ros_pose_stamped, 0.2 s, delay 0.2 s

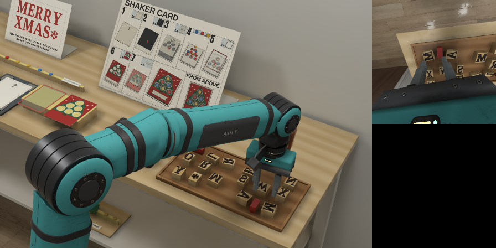R 690 -152 888, 0 0 -100, -22 98 1, 38. Camera -375 -634 1923, 66 46 -59, 59 -81 4
pose: {position: {x: 0.6897, y: -0.1522, z: 0.8877}, orientation: {x: 0.110, y: -0.994, z: -0.002, w: 0.002}}
gripper: {position: 0.0379}

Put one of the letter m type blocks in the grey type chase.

pose: {position: {x: 0.6903, y: -0.1709, z: 0.8627}, orientation: {x: 0.118, y: -0.993, z: 0.001, w: 0.001}}
